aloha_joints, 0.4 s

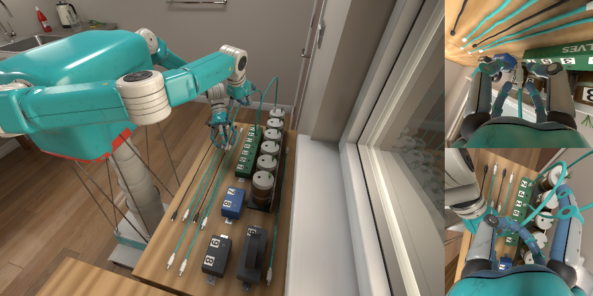R joints 99 8 -76 60 103 -62 97, 473 176 259, 5 46 -89, 90 -41 -17, 0, tips 0 -7 112, 75 0 122, 0 7 113, -83 0 119. L joints 27 42 -40 119 52 -60 -19, 427 104 107, 36 -61 -71, -8 73 -67, 39, tips 0 26 123, 26 0 123, 0 -26 123, -26 0 123. Torso joints 472. Base. Camera 628 -539 672, -24 72 -66, 96 29 -4
[0.469, 0.726, -0.692, 2.075, 0.901, -1.039, -0.334, 0.31, 0.000, 0.026, 0.123, 0.026, 0.000, 0.123, 0.000, -0.026, 0.123, -0.026, 0.000, 0.123, 1.721, 0.136, -1.328, 1.049, 1.791, -1.077, 1.686, 0.00, 0.000, -0.007, 0.112, 0.075, 0.000, 0.122, 0.000, 0.007, 0.113, -0.083, 0.000, 0.119, 0.472, 0.000, 0.000, 0.000]

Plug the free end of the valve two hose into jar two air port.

[0.480, 0.716, -0.696, 2.055, 0.903, -1.037, -0.340, 0.19, 0.000, 0.019, 0.123, 0.018, 0.000, 0.123, 0.000, -0.018, 0.123, -0.019, 0.000, 0.123, 1.721, 0.136, -1.328, 1.049, 1.791, -1.077, 1.687, 0.00, 0.000, 0.001, 0.106, 0.075, 0.000, 0.122, 0.000, -0.006, 0.102, -0.084, 0.000, 0.117, 0.472, 0.000, 0.000, 0.000]
